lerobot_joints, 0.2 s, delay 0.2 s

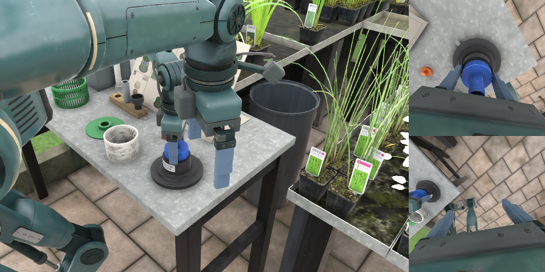R joints -20 136 32 108 -48 81 -144, 397 -273 1077, 0 0 -100, 0 -100 0, 110. L joints 98 17 -107 97 -84 75 -129, 427 25 855, 0 1 -100, -46 -89 0, 68. Torso joints 333. Base. Camera 249 -663 1409, 28 76 -58, 94 -33 2
{"right_j1.pos": -20.4, "right_j2.pos": 136.0, "right_j3.pos": 32.5, "right_j4.pos": 107.8, "right_j5.pos": -48.2, "right_j6.pos": 81.2, "right_j7.pos": -144.0, "right_grip.pos": 100, "left_j1.pos": 97.8, "left_j2.pos": 17.2, "left_j3.pos": -107.5, "left_j4.pos": 97.4, "left_j5.pos": -84.1, "left_j6.pos": 74.5, "left_j7.pos": -129.3, "left_grip.pos": 62, "t1.pos": 332.7, "forward.pos": 0.0, "left.pos": 0.0, "turn_left.pos": 0.0}

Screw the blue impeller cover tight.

{"right_j1.pos": -20.4, "right_j2.pos": 136.0, "right_j3.pos": 32.5, "right_j4.pos": 107.8, "right_j5.pos": -48.2, "right_j6.pos": 81.1, "right_j7.pos": -144.0, "right_grip.pos": 100, "left_j1.pos": 99.1, "left_j2.pos": 17.3, "left_j3.pos": -108.4, "left_j4.pos": 97.5, "left_j5.pos": -82.6, "left_j6.pos": 73.6, "left_j7.pos": -80.9, "left_grip.pos": 62, "t1.pos": 332.8, "forward.pos": -0.1, "left.pos": 0.0, "turn_left.pos": 0.0}
